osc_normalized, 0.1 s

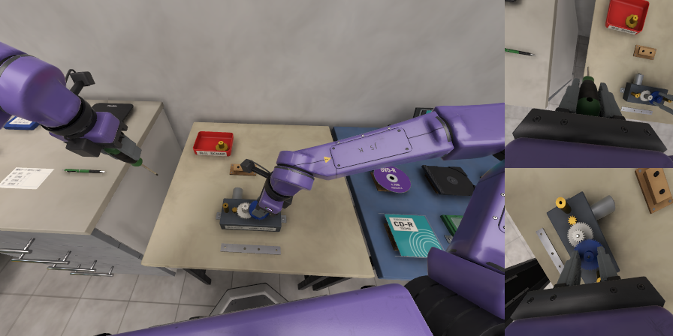R 363 -68 82, 14 27 -95, 88 -47 0, 33. L 460 235 254, 30 -7 -95, -20 -98 0, 35. Base. Head -8 52. Camera 124 -10 575, 61 -9 -79, -15 -99 0

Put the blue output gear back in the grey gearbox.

[0.000, -0.001, -0.002, 0.000, 0.000, 0.000, 0.24, 0.000, 0.000, 0.000, 0.000, 0.000, 0.000, 0.46, 0.000, 0.000, 0.000, 0.000, 0.000]
